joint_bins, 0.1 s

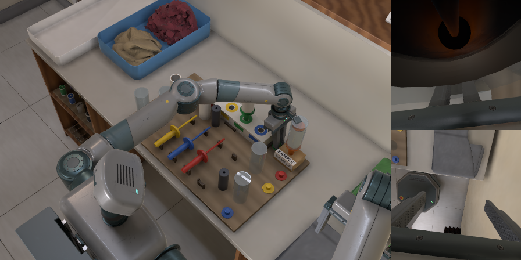R joints 5 133 22 93 -42 109 -162, 380 -469 477, 0 0 -100, 0 -100 0, 128. L joints 95 3 -102 47 -73 79 132, 772 -8 44, 0 -14 -99, -100 0 0, 19. Torso joints 588. Base. Camera -145 -535 1461, 41 45 -80, 74 -67 0

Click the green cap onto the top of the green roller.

128 128 128 128 128 128 128 255 133 128 130 127 130 134 128 0 128 128 128 128
